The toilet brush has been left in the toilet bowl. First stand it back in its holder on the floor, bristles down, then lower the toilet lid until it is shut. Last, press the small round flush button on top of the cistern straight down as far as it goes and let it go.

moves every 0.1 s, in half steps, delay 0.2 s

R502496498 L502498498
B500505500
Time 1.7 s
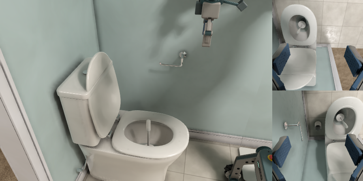C535 R586597540501600501475501403096e665549549 L556580436501600500475500403096e589520362

B500518500
B500533500
B500543500
L496498472 B500542500
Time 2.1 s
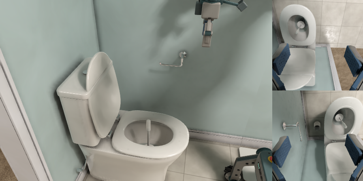C535 R584598536501600499475500403096e662550541 L555580432500600498475499403096e587520355

B500531500
B501514500
B505503498
B513502495
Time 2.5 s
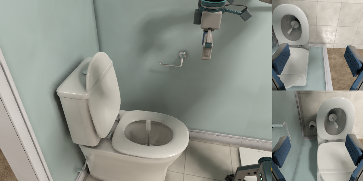C535 R579595515501600502475503403096e659550528 L550580410501600501475502403096e583520341

B524509491
B534517487
B541524485
B547529483
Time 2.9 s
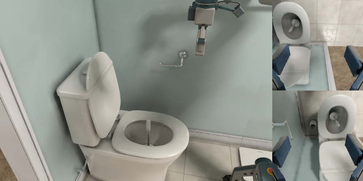C535 R575598525500600500472500404096e653549528 L543579422500600499472499404096e571520345

B553532481
B556532479
B558531479
B558529479
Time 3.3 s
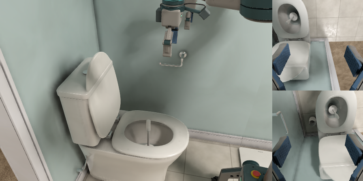C535 R554596520501600501467501406096e633550523 L516580419501600500467500406096e543520342

B556527479
B551525481
B546523483
B539521486
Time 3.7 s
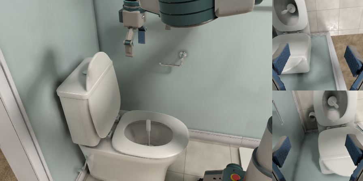C535 R534597523501600501461501408096e615549521 L490580424501600500461500408096e513520347

B529517489
B520512493
B510506497
hold
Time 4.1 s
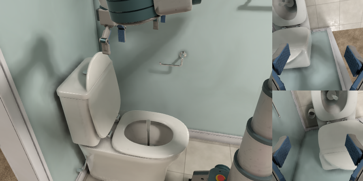C535 R524597525501600501458501409096e604549520 L476580428501600500458500409096e496520350

hold
hold
hold
hold
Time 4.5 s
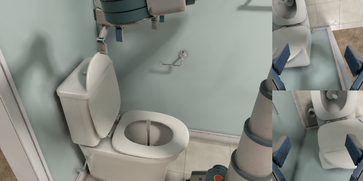C535 R524597525501600501458501409096e603549520 L477580428500600500458500409096e495520350

hold
hold
hold
hold
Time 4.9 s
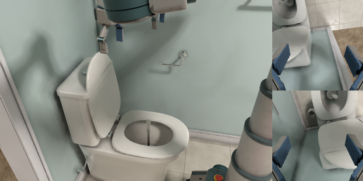C535 R524597526501600500458501409096e603549519 L476580428501600499458500409096e495520350

hold
R502498498 L502500498
R502504498e494508497 L502504498e501516506
R502510498e493518495 L502510498e503528506
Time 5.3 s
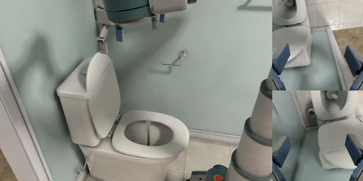C535 R524597526501600500458501409096e603549519 L476580428501600500458500409096e495520350

R502516498e491526493 L501518496e503536506
R502520498e491530495 L501522496e503542506
R501528496e493536495 L502530498e503548506
R501534496e493542495 L502536498e503552508
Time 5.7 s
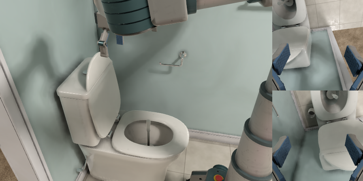C535 R524601526501600500458501409096e603555519 L476584428501600500458500409096e495528350

R502540498e493544495 L502540498e503554506
R502546498e493546495 L502546498e503556506
R502544498e493546495 L502546498e503556506
R502540498e493546495 L501542496e503554506
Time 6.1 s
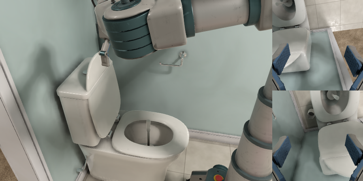C535 R524611526501600500458501409096e603564518 L476594428501600500458500409096e496539350

R502540498e493544495 L501540496e503552506
R501536496e494540497 L501534496e501546506
R501534496e494540497 L502534498e501546506
R502534498e494542497 L502538498e501546506
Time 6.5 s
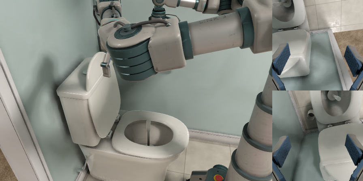C535 R524621526501600500458501409096e603574518 L476604428501600500458500409096e496550350

R502534498e492542497 L502536498e501546506
R501538496e492542497 L501538496e501548506
R501536496e492542497 L501538496e501546506
R502534498e492540497 L501536496e501546506
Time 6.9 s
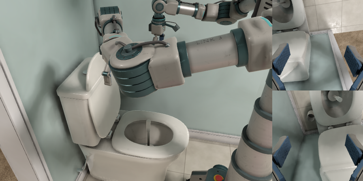C535 R524629526501600500458501409096e603583518 L476612428501600500458500409096e497561350

R502534498e492540499 L502536498e501544506
R502536498e492540499 L502536498e499544506
R500536498e492540499 L502536498e499546506
R500536498e492542499 L502536498e499546506
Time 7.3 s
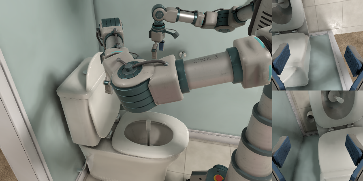C535 R524638526501600500458501409096e603593517 L476621428500600500458500409096e496570350

R502536498e492544499 L502536498e499548506
R502538498e494544499 L499540496500500500500e499550506
R502540498e494544499 L501542496e499550506
R502538498e494544499 L502538498e499548506
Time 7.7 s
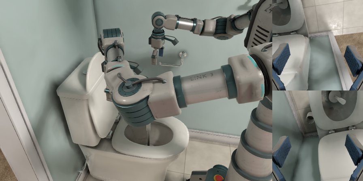C535 R524647526501600500458501409096e603602518 L476630428501600499458500409096e496581351

R502536498e492542499 L502536498e499546506
R501534496500500498500e492542499 L502536498e499546506
R501534496e492542501 L502536498e497546505
R502536498e494544501 L502536498e497548505
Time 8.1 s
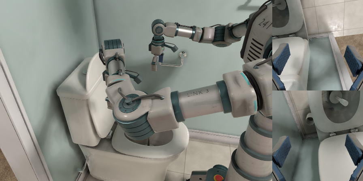C535 R524656526501600500458501409096e602612518 L477639428501600499458500409096e496591351

R502540498e496546501 L499540496500500498500e497550506
R502538498e496546501 L502540498e497550506
R502538498e494546501 L502540498e497550505
R502536498e494544501 L502536498e497548505
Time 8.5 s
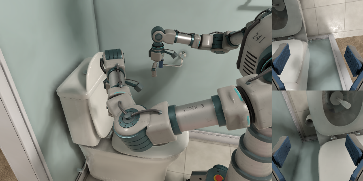C535 R524665525502600500458501409096e602621518 L477648428502600499458500409096e495602351

R502538498e494544501 L502538498e497550505
R502536498e494544501 L502538498e495550505
R502536498e494546503 L502538498e495550505
R502538498e494548503 L502538498e495552505
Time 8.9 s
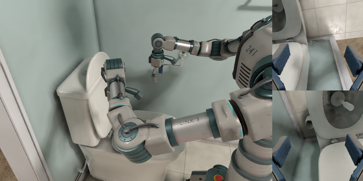C535 R524674525502600500458501409096e602631519 L477657428502600499458500409096e494613351

R502540498e494548503 L502540498e495554505
R502538498e494548503 L502538498e495554505
R500536500e492548503 L502538498e495554507
R500534500e492546503 L500538498e495554507
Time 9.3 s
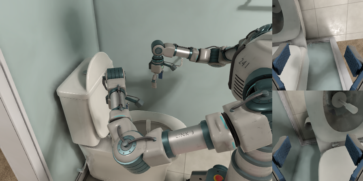C535 R524683525502600500458501409096e602642520 L477666428502600499458500409096e493625351

R502538498e494548503 L500538498e495554507
R502538498e494548503 L502536498e495554507
R500532498e492546503 L502532498e493554507
R500522498e491544505 L500524498e491550507
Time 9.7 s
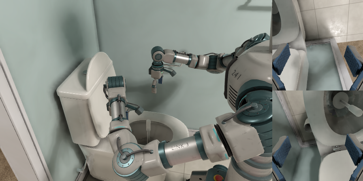C535 R524692525502600500458501409096e602652521 L477675428502600499458500409096e491637351

R500516498e492538503 L502518498500500502500e493542507
R500510498500500502500e494524501 L502512500e497530508
R502504498e496512499 Le501518508
L502500498
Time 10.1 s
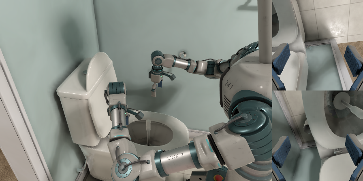C535 R524696526501600500458501409096e601660522 L476680428501600500458500409096e490646352

R502498498
hold
hold
hold
R499498496502492502500e499490506
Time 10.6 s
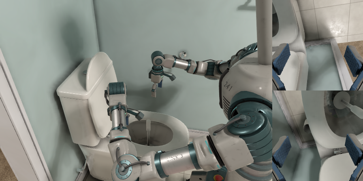C535 R524697526501600500458501409096e601660522 L476680428501600500458500409096e490646352

R499494492505482503500e502480516
R498490488507466505500e504480516
R496488484509450507500
R493484479511438509500
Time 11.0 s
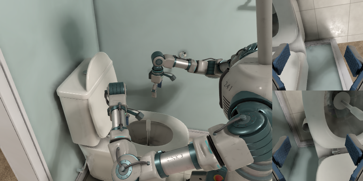C535 R524696525499600502467502406096e603657525 L476680428501600499458500409096e490647352

R493482477513430508500
R495482477516426510500
R495482477518426510500
R495482478518426510500
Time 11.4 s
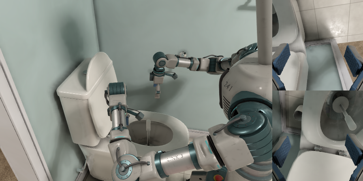C535 R522693520491599509514510402096e605654527 L476680428501600499458500409096e490646352

R495482478518426510500
R497484478519426509500
R497484480521426509500
R499484480523428509500
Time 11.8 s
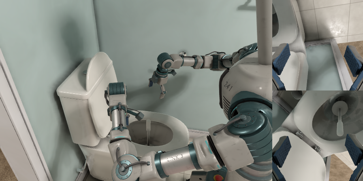C535 R521690516477596513563525427096e610650530 L476680428501600499458500409096e490647352

R501484482528430510500
R504484483530432510500
R504486483529430508500
R504486483529430508500
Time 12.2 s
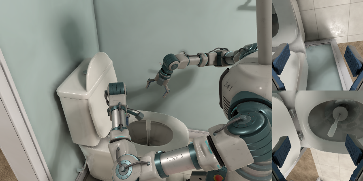C535 R521687512463592515589540476096e616645533 L476680428501600499458500409096e490647352

R503484481529430508500
R501484480531430506500
R499482480531430504500
R501482482531430502500
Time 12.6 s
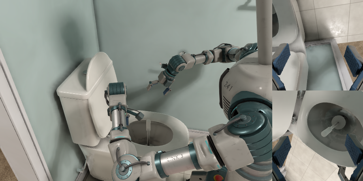C535 R521685508451586511584544533096e621639535 L476680428501600499458500409096e490647352

R501482480531430502500
R501484480531430502500
R499482478531430502500
R501482478531430502500
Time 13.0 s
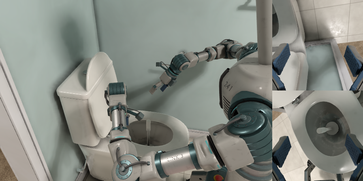C535 R521682504445584503552531579096e623634537 L476680428501600499458500409096e490647352

R499482478531430502500
R499484480526436500500
R500486484524446501500
R502490488516462500500
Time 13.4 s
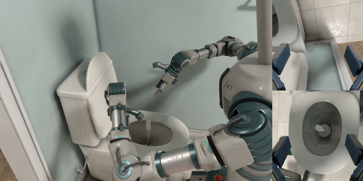C535 R521678500445583493503511599096e623631538 L476680428501600499458500409096e490647352

R501492492510476501500
R501494496
R502496498502498500500
hold
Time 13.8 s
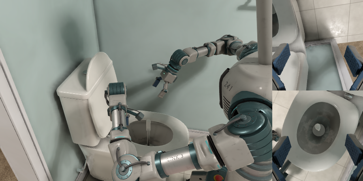C535 R521677498447584488478500598096e622630538 L476680428501600499458500409096e490647352

R500496498
hold
hold
R501494496
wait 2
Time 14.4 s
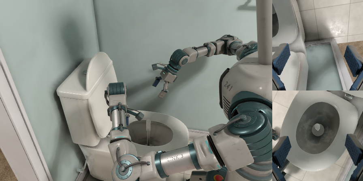C535 R521677498448585489478500598096e622630538 L476680428501600499458500409096e490647352

hold
R502500498 L502500498
R502510498e494516501 L502512498e503526508
R502526498500500498500e492534501 L502528498e503550510
R500540498e492548503 L502542498500500498500e502564512
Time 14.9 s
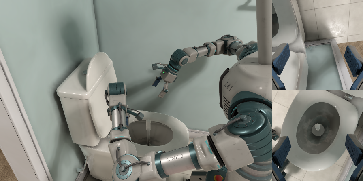C535 R521677498448584489478500598096e622631538 L476680428501600499458500409096e491649353

R500546498e494552503 L500546498e501566510
R502552498500500500500e494554503 L502552498e501568510
R502546498e494550503 L504546499500500500500e497562510
R502538498e495548505 L502540498e493554509
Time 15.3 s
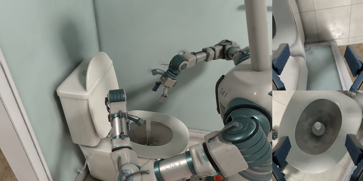C535 R521687498449585488478500598096e621642539 L477691428502600499458500409096e491663354

R502534498500500500500e493546505 L502536498e489546506
R502536498e493546505 L502536498500500500500e486542502
R500538500e493546505 L500536498e484542502
R500540498e493548505 L500540498e484542502
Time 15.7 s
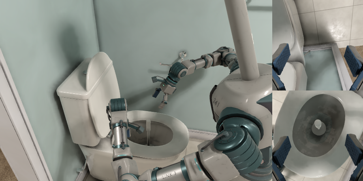C535 R521697498449585488478501598096e620651540 L477701428502600499458500409096e489674354

R502536498e493546505 L502536498e484542502
R502536498e495546505 L502536498e484540500
R500532498e495544505 L500534498e484538500
R500530498e493544505 L500530498e482536503
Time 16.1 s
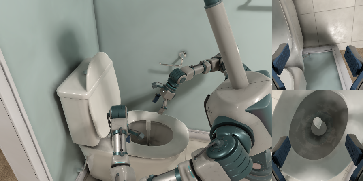C535 R521706498449585488478501598096e620661541 L477710428502600499458500409096e486684354

R500524500502500502500e495542505 L500524500500500502500e482536504
R500514498e495536505 L500514500e483532506
R500500498500500502500e494520503 L500500500502500502500e488514504
R500494500500500502500 L500494498
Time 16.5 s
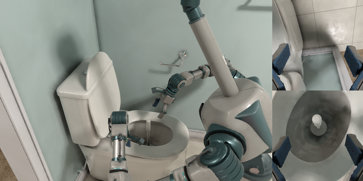C535 R521713498449585488478500598096e619669542 L477717428501600499458500409096e482691354

hold
L502500498
hold
R502500498500500500494
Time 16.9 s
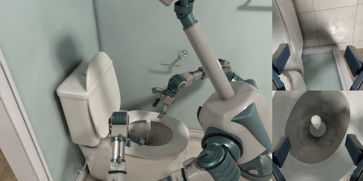C535 R521712498448584488478500598096e619669542 L476716428500600500458500409096e481691354

R497504496
R491514493500500500480
R479528491
R470540490500502500476
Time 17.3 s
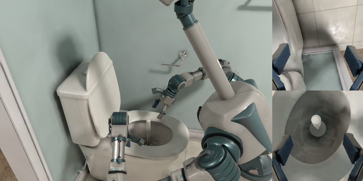C535 R520714498448584488478500598088e618670542 L476716428501600500458500409096e481691354

R466548489
R466548487500500500486
R468542490
R475536493
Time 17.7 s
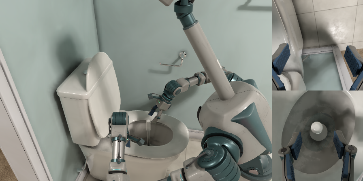C535 R513724496448585488479500598057e611681539 L476716428501600500458500409096e481691354

R483526494
R489518493
R495508497
R500500498500500500497
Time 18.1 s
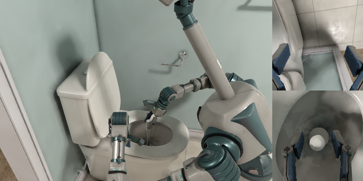C535 R508731494448585488478500598052e608686537 L476716428501600500458500409096e481691354

R500496500500500500497
R500496500500500500460
R502496498500500500460
R502496498502500500460
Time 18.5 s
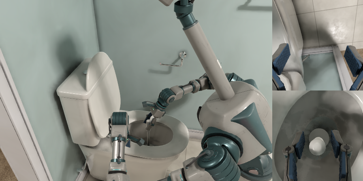C535 R508732494448585488478500598047e607686537 L476716428501600500458500409096e481691354

hold
hold
hold
hold
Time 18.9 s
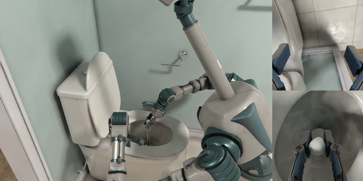C535 R508732494448585488478500598022e607686537 L476716428501600500458500409096e481691354

hold
R500486500500502502500
R500472500
R500446498500504502500
R500424498
R500406498500504502500
